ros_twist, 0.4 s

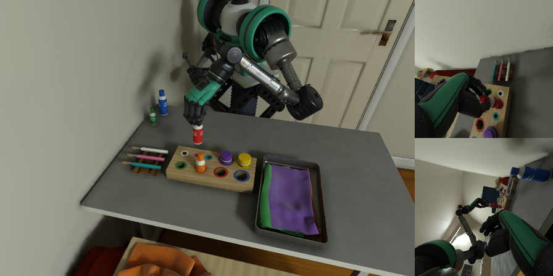R 215 53 165, -39 78 48, 85 51 -14, 18, tips 15 30 125, 21 63 125, 4 63 125, -13 63 121, -28 66 110. L 412 385 174, 0 1 -100, -100 -6 0, 11, tips 16 -34 124, 21 -58 125, 4 -61 126, -13 -55 122, -27 -57 109. Base. Camera 685 1017 630, -35 -71 -61, -90 43 1

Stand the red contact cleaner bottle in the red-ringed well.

right_twist: {linear: {x: 0.000, y: 0.000, z: 0.000}, angular: {x: 0.00, y: 0.00, z: 0.00}}
right_gripper: {position: 0.018}
right_thumb: {thumb_x: 0.000, thumb_y: 0.000, thumb_z: 0.000}
right_index: {index_x: 0.000, index_y: 0.000, index_z: 0.000}
right_middle: {middle_x: 0.000, middle_y: 0.000, middle_z: 0.000}
right_ring: {ring_x: 0.000, ring_y: 0.000, ring_z: 0.000}
right_little: {little_x: 0.000, little_y: 0.000, little_z: 0.000}
left_twist: {linear: {x: -0.037, y: 0.151, z: -0.008}, angular: {x: 0.00, y: 0.00, z: 0.10}}
left_gripper: {position: 0.000}
left_thumb: {thumb_x: 0.000, thumb_y: 0.000, thumb_z: 0.000}
left_index: {index_x: 0.000, index_y: 0.000, index_z: 0.000}
left_middle: {middle_x: 0.000, middle_y: 0.000, middle_z: 0.000}
left_ring: {ring_x: 0.000, ring_y: 0.000, ring_z: 0.000}
left_little: {little_x: 0.000, little_y: 0.000, little_z: 0.000}
cmd_vel: {linear: {x: 0.000, y: 0.000}, angular: {z: 0.000}}
